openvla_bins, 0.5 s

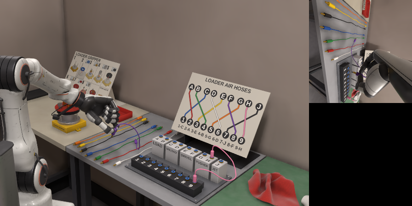R -161 120 1639, 68 72 -14, 37 -18 91, 0, tips 23 52 155, 26 78 157, 9 64 89, -15 61 80, -31 59 72. Base. Camera 890, 2 -93 -36

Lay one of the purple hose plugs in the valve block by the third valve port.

215 175 116 134 174 97 0 128 128 128 128 128 128 128 128 128 128 128 128 128 128 128 128 128 128
